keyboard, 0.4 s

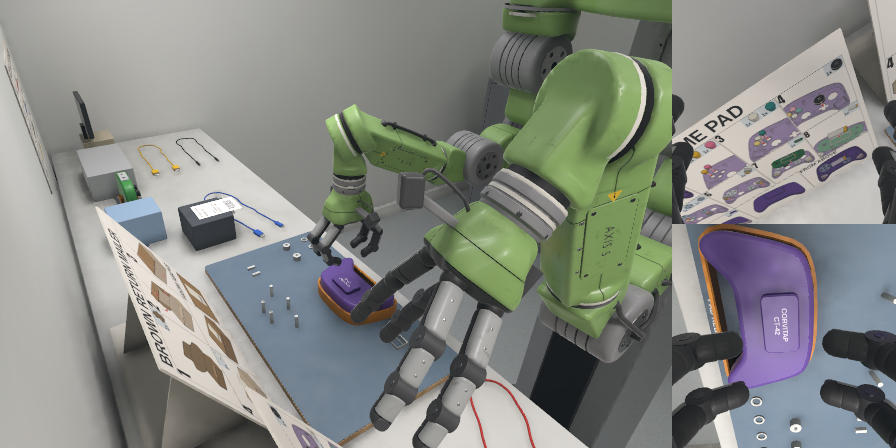R 21 493 708, -2 100 -1, -85 -2 -53, 46, tips 18 -31 131, 18 31 130, -18 31 131, -18 -31 131. L 45 282 252, -60 76 -26, -5 29 96, 126, tips 18 74 147, 18 -74 147, -18 -74 147, -18 74 147. Base. Camera 622, 0 51 86, 100 0 0

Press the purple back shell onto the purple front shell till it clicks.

esc
